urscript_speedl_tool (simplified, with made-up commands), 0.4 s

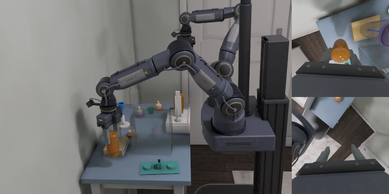R 210 491 1811, 0 100 0, -61 0 79, 70. L -184 628 1115, 0 100 0, 49 0 87, 55. Base. Camera 1571, -3 38 92, 100 7 0

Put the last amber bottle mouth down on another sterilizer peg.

right: speedl(in_tool([0.000, 0.000, 0.000, 0.00, 0.00, 0.00]), a=5)
right: rq_move(92)
left: speedl(in_tool([-0.023, 0.077, -0.222, 0.00, 0.00, 0.35]), a=5)
left: rq_move(151)
set_base([0.000, 0.000, 0.000])
